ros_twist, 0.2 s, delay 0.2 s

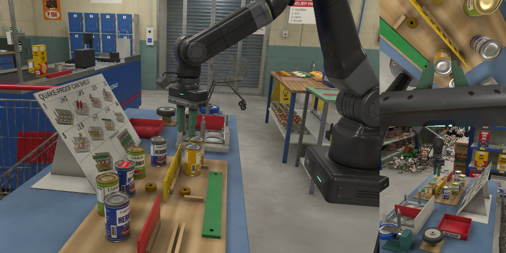R 575 89 156, 0 -1 -100, 79 -61 1, 32. Base. Camera 487 913 419, 9 -95 -29, -99 -11 4

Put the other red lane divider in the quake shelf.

twist: {linear: {x: 0.032, y: 0.266, z: -0.008}, angular: {x: -0.01, y: 0.01, z: 0.62}}
gripper: {position: 0.032}
cmd_vel: {linear: {x: 0.000, y: 0.000}, angular: {z: 0.00}}
